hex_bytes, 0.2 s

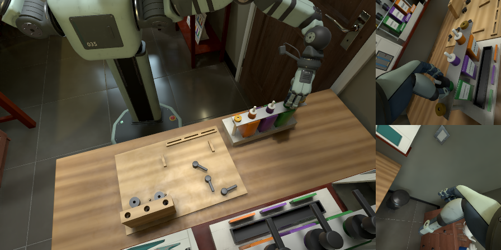R -628 297 293, 1 100 -1, -22 0 -98, 81, tips 13 -10 103, 18 89 104, 3 90 105, -11 90 102. L 334 587 470, -1 100 1, 26 -1 97, 28, tips 13 -19 104, 20 -60 105, 6 -60 105, -8 -34 49. Base. Camera 1536, -3 84 54, 100 3 0

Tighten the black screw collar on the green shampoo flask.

8027F97FC8008008000008008008008008008008008008008008008007EF8168067EE7E6AF5AB881587B8198037C28078007C180D80080080F800800800
